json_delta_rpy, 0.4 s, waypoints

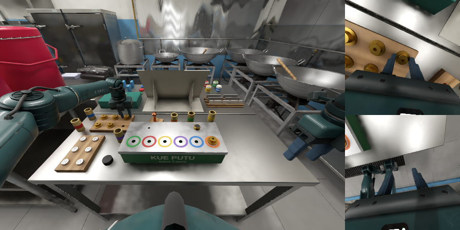R 296 -341 195, -1 0 -100, 0 -100 0, 50. L 653 285 40, 12 2 -99, 18 -98 0, 36. Base. Head 1 38. Camera 116 1 469, 79 1 -62, 1 -100 0

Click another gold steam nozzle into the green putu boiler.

{"right": {"position": {"x": -0.1, "y": 0.0, "z": 0.0}}, "left": {"position": {"x": 0.0, "y": -0.1, "z": -0.3}, "grip": 0.01}}
